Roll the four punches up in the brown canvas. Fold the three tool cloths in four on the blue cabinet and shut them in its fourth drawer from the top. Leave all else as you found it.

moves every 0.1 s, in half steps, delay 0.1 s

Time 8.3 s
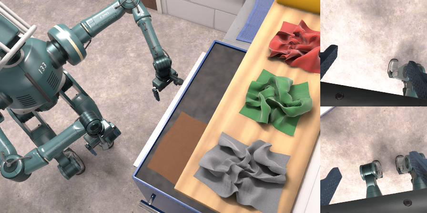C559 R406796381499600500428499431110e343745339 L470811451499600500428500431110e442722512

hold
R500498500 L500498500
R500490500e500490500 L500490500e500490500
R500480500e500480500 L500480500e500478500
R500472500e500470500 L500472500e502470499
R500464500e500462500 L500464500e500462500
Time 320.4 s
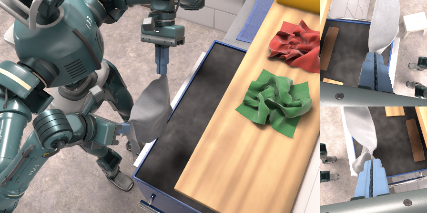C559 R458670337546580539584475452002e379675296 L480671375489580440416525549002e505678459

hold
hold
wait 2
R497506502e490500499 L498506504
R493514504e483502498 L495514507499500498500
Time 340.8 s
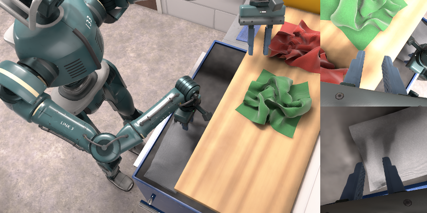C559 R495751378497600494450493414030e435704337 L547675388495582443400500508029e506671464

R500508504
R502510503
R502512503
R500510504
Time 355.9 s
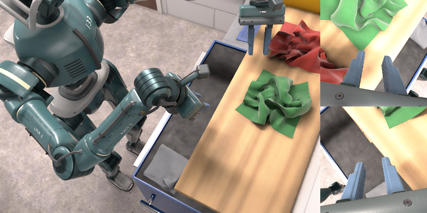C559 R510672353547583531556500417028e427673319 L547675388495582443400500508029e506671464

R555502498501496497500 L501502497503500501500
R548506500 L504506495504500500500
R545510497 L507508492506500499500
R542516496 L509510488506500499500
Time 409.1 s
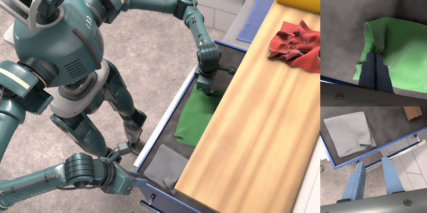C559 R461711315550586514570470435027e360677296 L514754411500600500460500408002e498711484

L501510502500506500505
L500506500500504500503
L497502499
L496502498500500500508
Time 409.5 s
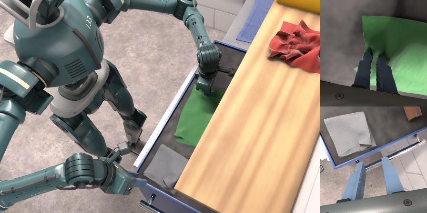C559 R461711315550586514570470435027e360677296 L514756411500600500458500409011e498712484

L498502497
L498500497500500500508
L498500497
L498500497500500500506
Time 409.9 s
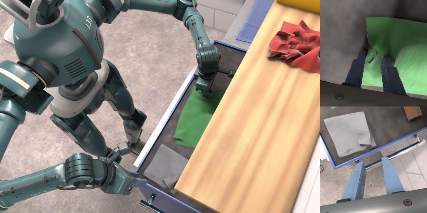C559 R461711315550586514570470435027e360677296 L514756411500600500458500409026e498712483

hold
L499502498
hold
L500502500
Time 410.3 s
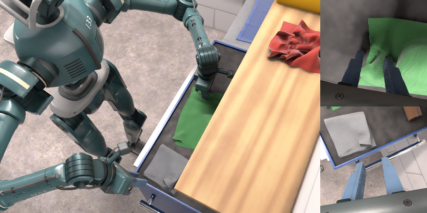C559 R461711315550586514570470435027e360677296 L514756410500600500458500409032e498712483

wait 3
L500498500
L500496500498500501500
L499494498497500502500
L497496495
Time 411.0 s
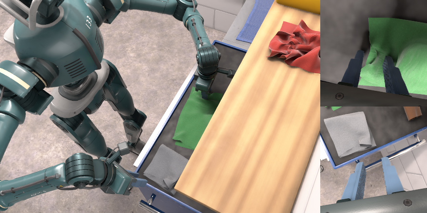C559 R461711315550586514570470435027e360677296 L514755410499600499458498409032e498712483

L497498490498500501500
L495500487
L494502490
L496504493
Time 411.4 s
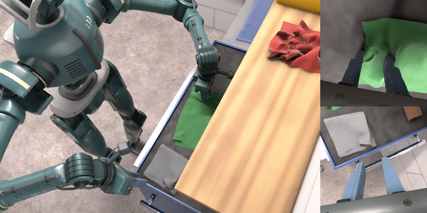C559 R461711315550586514570470435027e360677296 L513755408499600498458498409032e498712481

L498506497
L499508498
L500506500
hold
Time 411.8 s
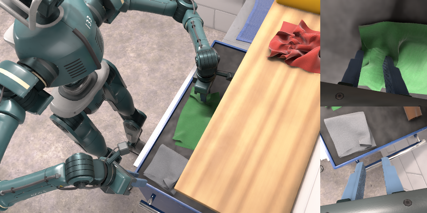C559 R461711315550586514570470435027e360677296 L512756407499600498458497409032e498713481

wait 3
L500502500
L500506500
L500508500
L500508500
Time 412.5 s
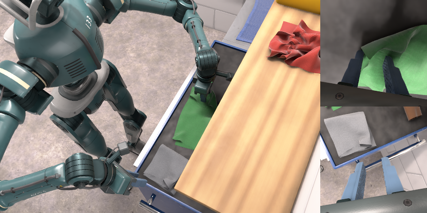C559 R461711315550586514570470435027e360677296 L512757407499600498458497409032e498713481

L500510500
hold
L500510500500500500495
hold
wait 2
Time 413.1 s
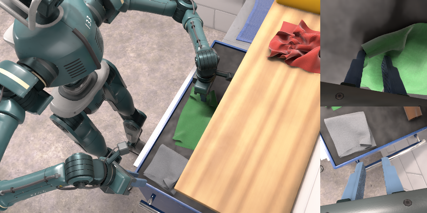C559 R461711315550586514570470435027e360677296 L512757407499600498458497409028e498713481

L500510500500500500496
hold
hold
hold
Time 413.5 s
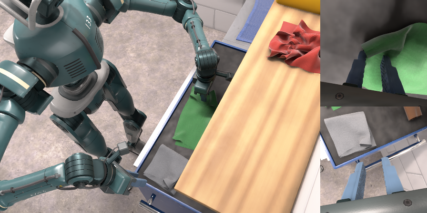C559 R461711315550586514570470435027e360677296 L512757407499600497458497409024e498713481

L500510500501500502495
hold
hold
L500508500
L500510500502500499496
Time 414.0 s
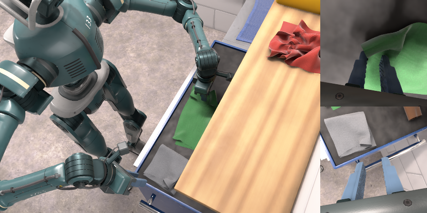C559 R461711315550586514570470435027e360677296 L512757407499600498458497409020e498713481

L499510498
L499510498500500500500
hold
L498510501500500500494
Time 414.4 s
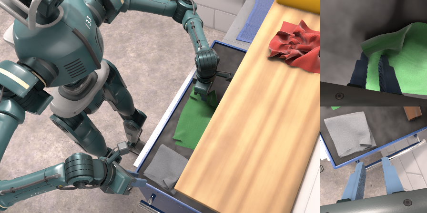C559 R461711315550586514570470435027e360677296 L512757407499600498458497409017e498713481

hold
L500510500
hold
L500510500501500502496
hold
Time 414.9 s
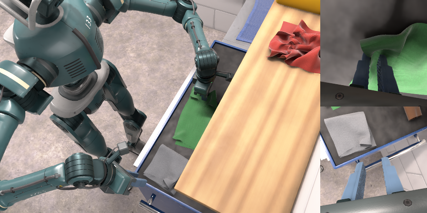C559 R461711315550586514570470435027e360677296 L512757407499600497458497409011e498713481

L498510501
hold
L498510501502500499494
L497510499500500500494
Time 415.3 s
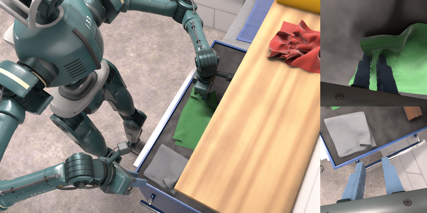C559 R461711315550586514570470435027e360677296 L512757406500600497458498409002e498713481

L498512501501500502500
hold
hold
L498510501
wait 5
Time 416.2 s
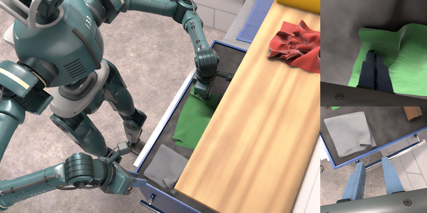C559 R461711315550586514570470435027e360677296 L512757406500600497458497409002e498713481

hold
hold
hold
hold
hold
L498512501
hold
L498510501
hold
hold
hold
hold
hold
hold
L498512501
hold
L498510501
hold
hold
hold
hold
hold
hold
L498512501
hold
L498510501
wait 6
L498512501
hold
L498510501
hold
hold
hold
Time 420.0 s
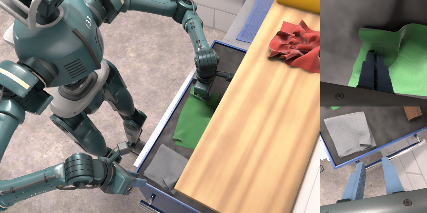C559 R461711315550586514570470435027e360677296 L512757406499600497458497409002e498713480

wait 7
L498508501
L498506501
hold
L498504501
L500496504503500501500
L502490508
L504484511504500500500
L505484513
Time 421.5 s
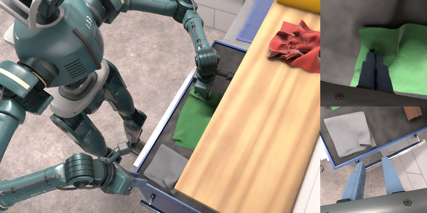C559 R461711315550586514570470435027e360677296 L513755408499600500458499409002e498712481

L505490513500500500500
L505498513497500502500
L506502515495500503500
L506504515495500503500
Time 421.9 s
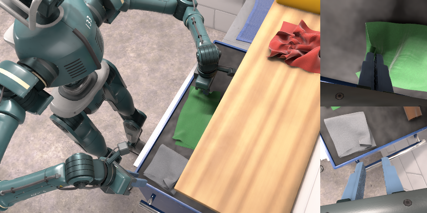C559 R461711315550586514570470435027e360677296 L514753411498600498458497409002e498711484

L504504511495500503500
L503504510494500501506
L503502505
L501498502498500501510
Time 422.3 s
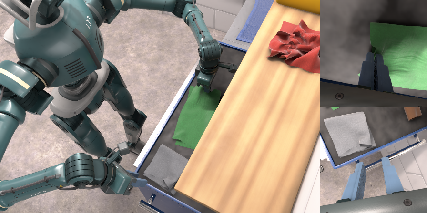C559 R461711315550586514570470435027e360677296 L515754413497600494458493409011e497712488

L500496500
L501496502500500500506
L500494500503500498500
L499492498505500497505
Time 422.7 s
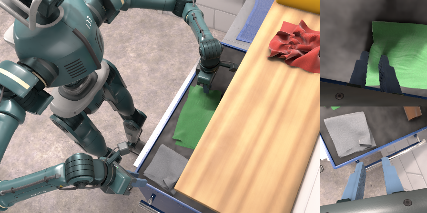C559 R461711315550586514570470435027e360677296 L515753413497600495458494409018e497711488

L499488494505500497500
L499486494508500498503
L498488492
L497490495503500498500
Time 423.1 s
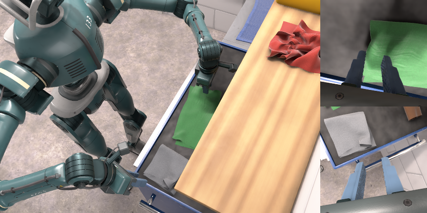C559 R461711315550586514570470435027e360677296 L514750412499600499458499409026e499710484

L499494498
hold
hold
L496504493
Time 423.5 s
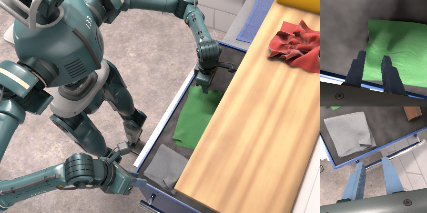C559 R461711315550586514570470435027e360677296 L514750412500600500458500409026e499710483

L491508489
L489512485
L491512484500498500500
L494514490
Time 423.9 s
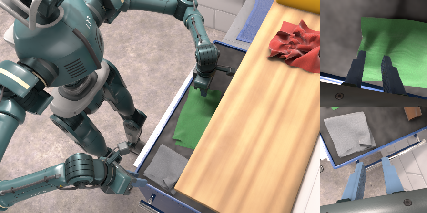C559 R461711315550586514570470435027e360677296 L512752409499600500458500409026e499711481

L497514495
L498514497
L499514498
L500512500
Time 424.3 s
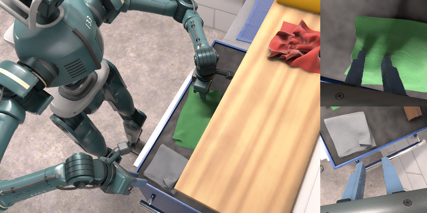C559 R461711315550586514570470435027e360677296 L512755408499600500459500409026e498713480

L500508500
L500504500
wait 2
L500502500
L500506500
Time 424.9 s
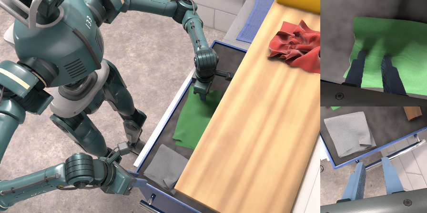C559 R461711315550586514570470435027e360677296 L512756408499600500459500409026e498713480

L500508500
L500510500
hold
hold
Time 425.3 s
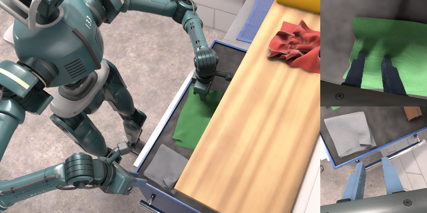C559 R461711315550586514570470435027e360677296 L512757408500600500459500409026e498713480

L500510500500500500497
hold
hold
hold
L500510500501500502495
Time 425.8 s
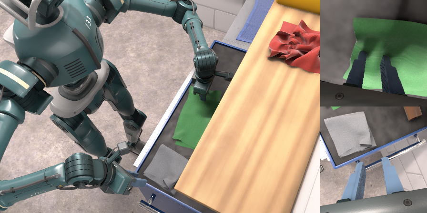C559 R461711315550586514570470435027e360677296 L512757408500600500459500409024e498713480

hold
L498508501
hold
L498510501498500501496
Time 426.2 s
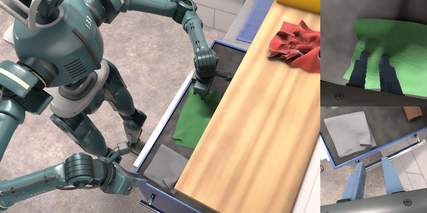C559 R461711315550586514570470435027e360677296 L512757408500600501459501409019e498713480

hold
hold
hold
L498510501501500502494
hold
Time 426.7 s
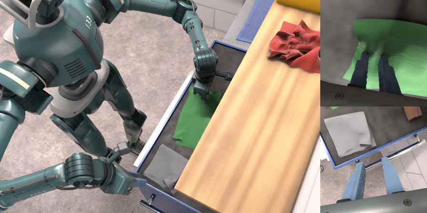C559 R461711315550586514570470435027e360677296 L512757408500600500459500409013e498713480

hold
hold
L500510500500500500493
L500510500500500500493
hold
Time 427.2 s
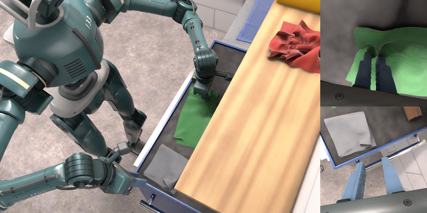C559 R461711315550586514570470435027e360677296 L512757408501600500459501409003e498713480

hold
L498508501
hold
hold
L497510499
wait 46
L500506500499500503500
hold
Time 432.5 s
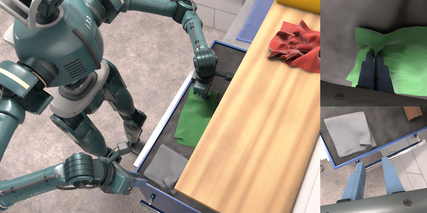C559 R461711315550586514570470435027e360677296 L512757408500600500459500409003e498713480

hold
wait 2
L498506501499498503500
L500504500
L500502500501500502495
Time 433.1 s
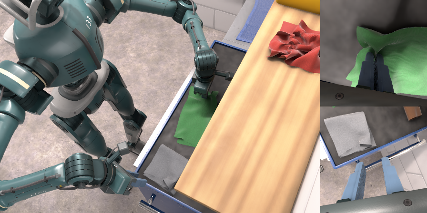C559 R461711315550586514570470435027e360677296 L512756408499600500460499408003e498713481

L499496498
L499488498
L499480498
L499476498
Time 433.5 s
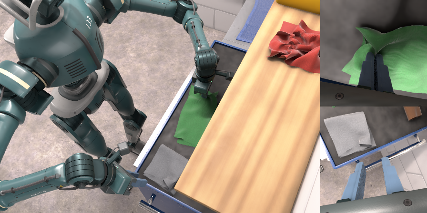C559 R461711315550586514570470435027e360677296 L512754408499600500460500409002e498713480

L500478496
L501484497e507484500
L500492500
hold
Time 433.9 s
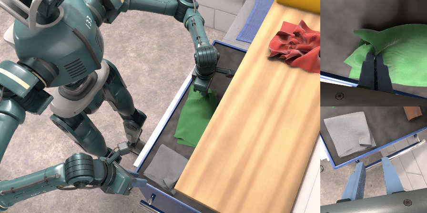C559 R461711315550586514570470435027e360676296 L512750407499600500460500409002e499710480

L500500500
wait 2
L501506502
L502512503499500498500
L504516507
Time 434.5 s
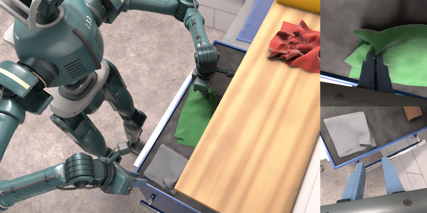C559 R461711315550586514570470435027e360677296 L512751407499600500460500409002e499710480

L504514507499500498510
L503510505499500498506
L502504503500500500505
L501498502
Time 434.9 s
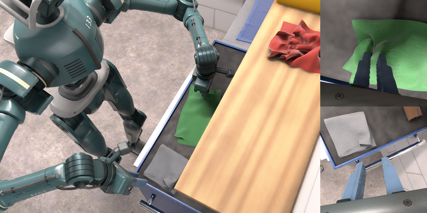C559 R461711315550586514570470435027e360677296 L512754409500600499460500409006e498711482

L501494502500500500513
L502494503497500499500
L503494505496498500510
L503492510495496503500
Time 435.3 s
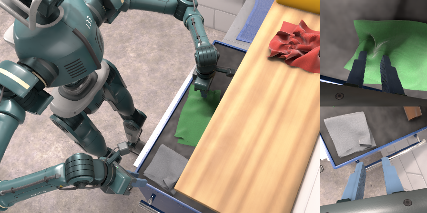C559 R461711315550586514570470435027e360677296 L513753409500600498460499408027e498711483

L505490513495496503504
L505492513495498503500
L503496510497498502500
L501498506
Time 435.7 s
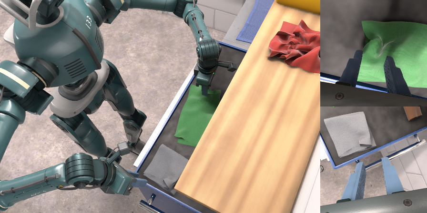C559 R461711315550586514570470435027e360677296 L514751412498600494462494408036e498710487

hold
hold
hold
L514500501
L531500501502502499500
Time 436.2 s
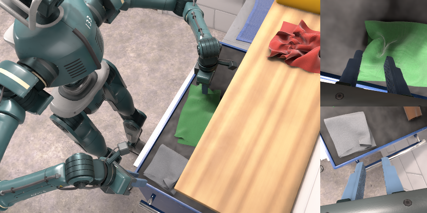C559 R461711315550586514570470435027e360677296 L514751413498600494463494407036e498710487

L544500500503502498500
L549502501506502499500
L545502502508502498500
L534504503507502496500
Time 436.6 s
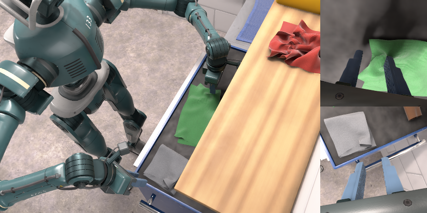C559 R461711315550586514570470435027e360677296 L524751413499600498461498408036e500708483

L520504502505502497500
L510508501503502498500
L501516502
L495522503
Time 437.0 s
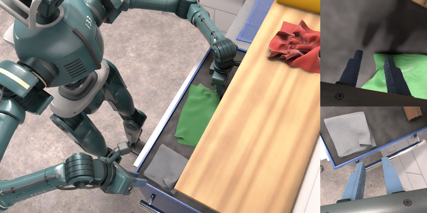C559 R461711315550586514570470435027e360677296 L528753413500600502460502408036e500708481

L489516504
L485508506
L482502508
L477500511
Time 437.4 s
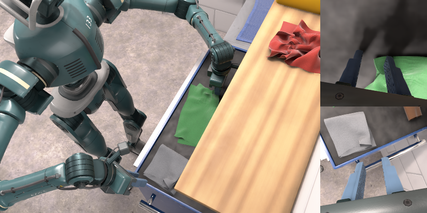C559 R461711315550586514570470435027e360677296 L525755414501600502460502408036e499709484

L472502516
L471502517
L468500516
L468500516
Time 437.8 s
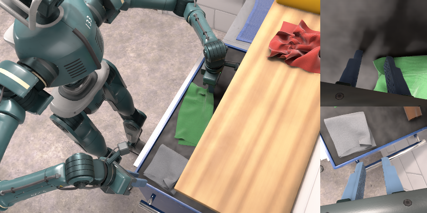C559 R461711315550586514570470435027e360677296 L519756418501600501460502408036e497710489

L470500515
L473500513
L478500510e499494514
L483500507
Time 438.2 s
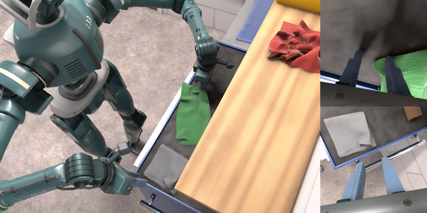C559 R461711315550586514570470435027e360677296 L513755421501600501460502408036e496710493

L489496502498502501500
L495494496497502502500
L502486487495500503500
L506478483495500503500
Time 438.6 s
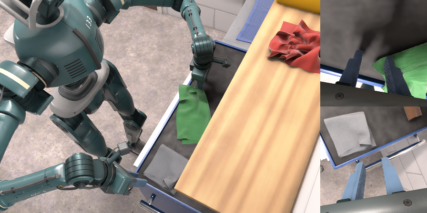C559 R461711315550586514570470435027e360677296 L511754421500600500459500409036e496710494

L509482479495500503500
L508492477495500503500
L505496481496500500500
L505498485496500500500
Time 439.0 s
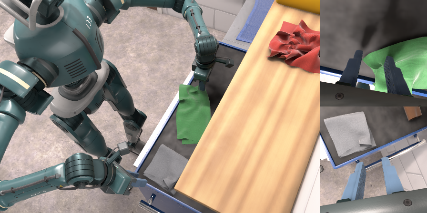C559 R461711315550586514570470435027e360677296 L512751416498600496459495409036e497710490

hold
L500500496500500500500
hold
L500500500
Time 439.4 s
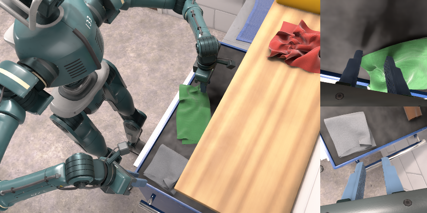C559 R461711315550586514570470435027e360677296 L513751414497600494459494409036e498710489

R501500502 L501500502500500500497
R504502507502506503500 L501500502500500500497
R508504514506512506500 L499498503
R516508523509518511500 L499496503499500498500
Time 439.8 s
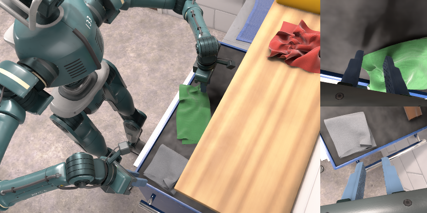C559 R462711316549586514569472433027e362677296 L513751415498600494459494409033e498710490

R522512529511522515500 L499494503496502498500
R524516533513524515500 L500492507496502498500
R525518534512524514503 L501490509
R526520536511524515500 L502488508499502498500
